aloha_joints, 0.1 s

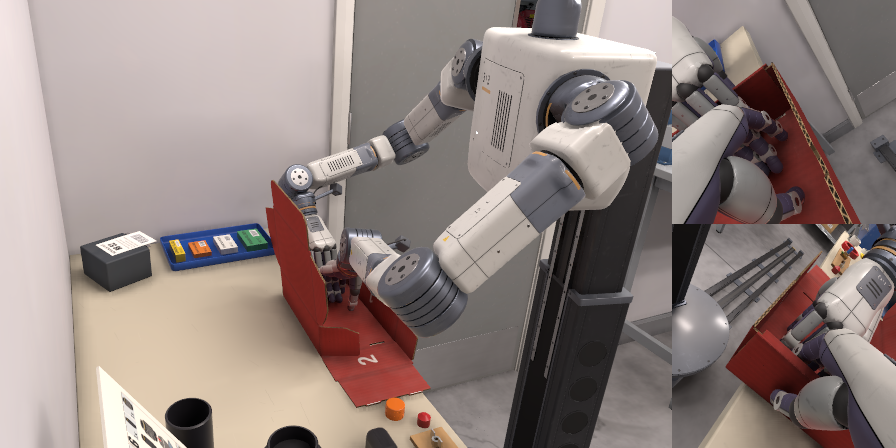R joints 13 48 -32 93 89 -81 -93, 377 -251 35, -2 6 -100, -34 94 7, 4, tips 17 49 123, 21 68 125, 4 68 124, -13 66 121, -27 88 110. L joints 50 10 -99 92 42 -39 17, 336 -158 17, -6 -5 -100, -21 98 -3, 37, tips 15 -28 123, 23 -96 126, 4 -64 124, -12 -67 122, -28 -69 109. Torso joints 791. Base. Camera 581 951 710, -17 -90 -41, -98 17 4
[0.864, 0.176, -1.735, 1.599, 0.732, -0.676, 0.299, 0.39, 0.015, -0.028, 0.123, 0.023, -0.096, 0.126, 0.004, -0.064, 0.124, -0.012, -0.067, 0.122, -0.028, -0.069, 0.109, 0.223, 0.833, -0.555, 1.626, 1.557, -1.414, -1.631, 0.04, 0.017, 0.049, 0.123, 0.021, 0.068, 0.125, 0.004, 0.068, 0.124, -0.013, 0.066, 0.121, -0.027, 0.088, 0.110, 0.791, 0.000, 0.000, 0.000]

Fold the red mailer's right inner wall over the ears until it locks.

[0.849, 0.177, -1.741, 1.575, 0.721, -0.649, 0.291, 0.39, 0.016, -0.034, 0.123, 0.024, -0.109, 0.122, 0.004, -0.065, 0.125, -0.012, -0.067, 0.122, -0.028, -0.069, 0.109, 0.225, 0.831, -0.555, 1.622, 1.560, -1.417, -1.634, 0.00, 0.017, 0.071, 0.111, 0.020, 0.052, 0.120, 0.004, 0.065, 0.123, -0.012, 0.064, 0.121, -0.027, 0.089, 0.109, 0.790, 0.000, 0.000, 0.000]
